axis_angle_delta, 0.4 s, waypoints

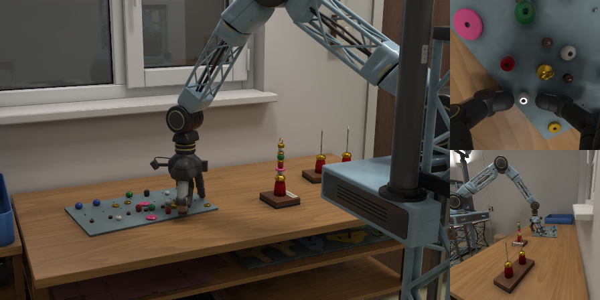R 635 390 14, 0 0 -100, 86 -50 0, 27, tips 0 -26 158, 30 120 161, 0 24 160, -30 119 162. Base. Camera -875 940 629, 88 -39 -26, -41 -91 0

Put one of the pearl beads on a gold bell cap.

position: 0.0 0.0 0.0; rotation: 0.47 -0.83 -0.29 0.1; gripper: 2.4; thumb: 0.0 0.2 0.0; index: 0.0 0.5 -0.4; middle: 0.0 -0.2 0.0; ring: 0.0 0.6 -0.6
base: 0.0 0.0 0.0
